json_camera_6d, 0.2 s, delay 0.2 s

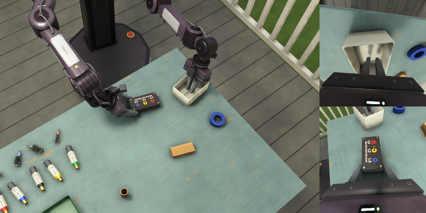R -113 -3 1519, 59 17 79, 34 83 -43, 60. L 128 -74 1566, -25 75 62, 63 61 -48, 14. Camera 2116, 7 -49 -87
{"right": {"position": [-0.113, -0.003, 1.519], "rotation": [0.732, -0.525, -0.435, 0.340, 0.834, -0.434], "gripper": 0.060}, "left": {"position": [0.128, -0.074, 1.566], "rotation": [0.736, -0.273, 0.620, 0.631, 0.608, -0.482], "gripper": 0.014}}

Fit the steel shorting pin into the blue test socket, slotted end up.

{"right": {"position": [-0.113, -0.003, 1.518], "rotation": [0.731, -0.525, -0.437, 0.342, 0.835, -0.431], "gripper": 0.050}, "left": {"position": [0.128, -0.075, 1.568], "rotation": [0.716, -0.247, 0.653, 0.640, 0.607, -0.471], "gripper": 0.014}}
